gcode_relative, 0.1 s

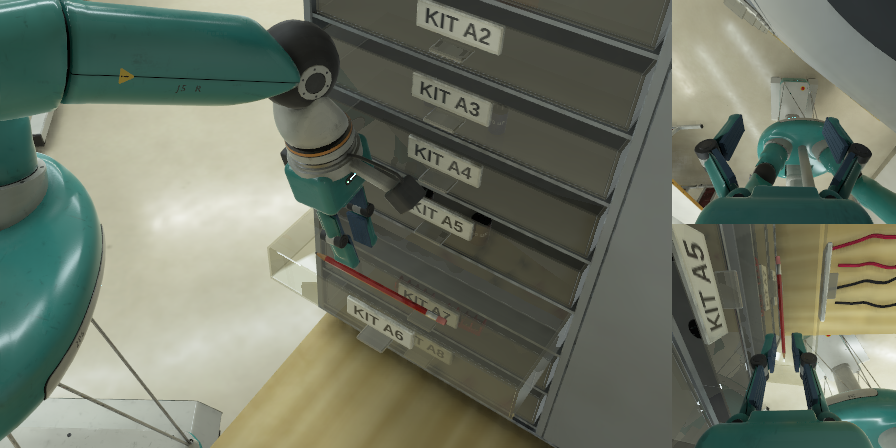R 565 -70 269, 21 5 -98, -57 -80 -17, 20. L 490 124 479, 0 0 -100, 0 -100 0, 96. Camera 572 -626 857, -3 70 -71, 100 3 -1

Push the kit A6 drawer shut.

T1 G91 G1 X-2.5 Y-15.8 Z6.6 A1.0 B0.0 C0.0 S6.8
